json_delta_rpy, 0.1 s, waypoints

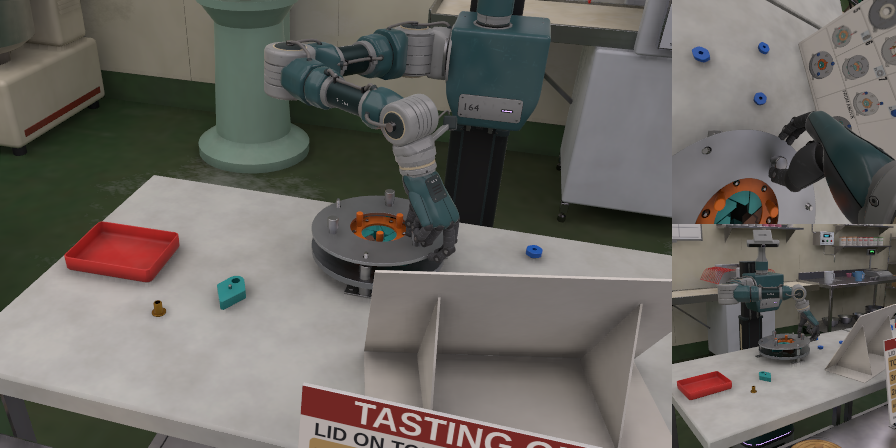R 538 -55 93, -16 -26 -95, 48 82 -30, 44, tips 16 19 125, 23 78 125, 6 77 125, -10 40 60, -21 40 54. Base. Camera 1511 37 718, -83 -21 -52, -26 97 2

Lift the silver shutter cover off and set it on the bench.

{"arm": {"position": {"x": -0.5, "y": 0.8, "z": 34.3}, "rotation": {"roll": -0.8, "pitch": -0.1, "yaw": 0.2}, "grip": 0.30, "thumb": {"thumb_x": 2.7, "thumb_y": 33.1, "thumb_z": -11.2}, "index": {"index_x": -1.7, "index_y": -19.2, "index_z": -4.0}, "middle": {"middle_x": -0.4, "middle_y": -18.0, "middle_z": -4.9}, "ring": {"ring_x": 0.0, "ring_y": 1.0, "ring_z": -3.0}, "little": {"little_x": 0.0, "little_y": 0.0, "little_z": -2.0}}, "base": {"forward": 0.1, "left": 0.0, "turn_left": 0.0}}
